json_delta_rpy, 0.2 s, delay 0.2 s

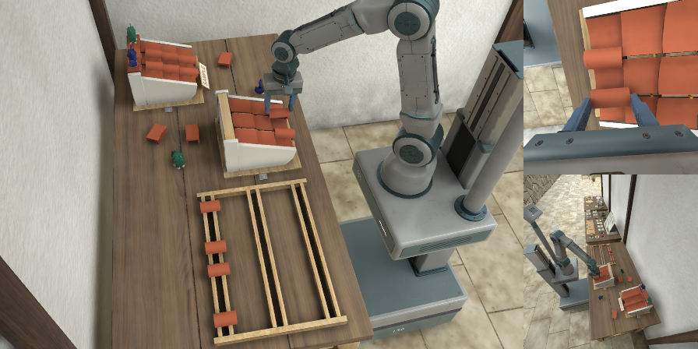R 386 -254 112, 7 0 -100, 100 -5 7, 62. Base. Camera 690 795 1169, -14 -60 -79, -97 23 1

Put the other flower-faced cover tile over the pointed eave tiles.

{"arm": {"position": {"x": -6.3, "y": 0.2, "z": -7.9}, "rotation": {"roll": -0.2, "pitch": -1.7, "yaw": 0.0}, "grip": 0.46}}
